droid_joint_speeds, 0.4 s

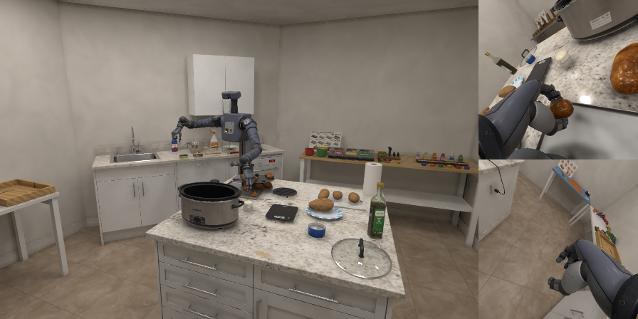R joints 64 69 -53 117 69 -73 30, 520 -291 288, 0 -1 -100, 97 26 0, 22, tips 15 21 124, 15 73 126, 7 43 74, -10 40 66, -21 39 59. L joints 35 43 -8 49 8 -57 50, 582 681 67, 6 11 -99, -47 -87 -12, 34, tips 15 -23 124, 24 -72 126, 6 -71 125, -9 -40 59, -21 -40 54. Torso joints 864. Base. Camera 1972 1982 715, -69 -69 -22, -71 71 0

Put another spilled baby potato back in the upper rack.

[0.00, 0.00, 0.00, 0.00, 0.00, 0.00, 0.00, 0.77, 0.000, 0.000, 0.000, 0.000, 0.000, 0.000, 0.000, 0.000, 0.000, 0.000, 0.000, 0.000, 0.000, 0.000, 0.000, -0.01, 0.01, 0.01, 0.04, 0.01, -0.03, -0.01, 0.80, -0.003, -0.001, -0.002, 0.000, 0.000, 0.000, 0.000, 0.000, 0.000, 0.000, 0.000, 0.000, -0.001, -0.003, -0.002, 0.000, 0.000, 0.000, 0.000]
